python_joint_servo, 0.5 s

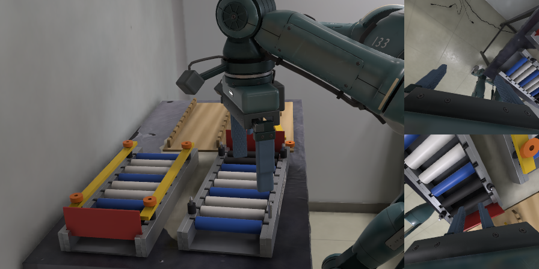R joints 90 48 -93 111 -91 87 -4, 427 -187 129, 0 0 -100, 92 -39 0, 30. L joints 130 83 -103 102 -79 115 -139, 355 459 310, -1 0 -100, 35 -93 0, 110. Torso joints 329. Base. Camera 304 1087 590, 17 -92 -35, -98 -16 -6
right.servo_j([1.575, 0.836, -1.631, 1.936, -1.589, 1.511, -0.075])
right.gripper.move(0.030)
left.servo_j([2.275, 1.451, -1.806, 1.775, -1.383, 2.013, -2.422])
left.gripper.move(0.110)
torso.move(0.329)
base.move(0.000, 0.000, 0.000)

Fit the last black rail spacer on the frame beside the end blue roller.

right.servo_j([1.557, 1.163, -1.624, 2.076, -1.609, 1.523, 0.116])
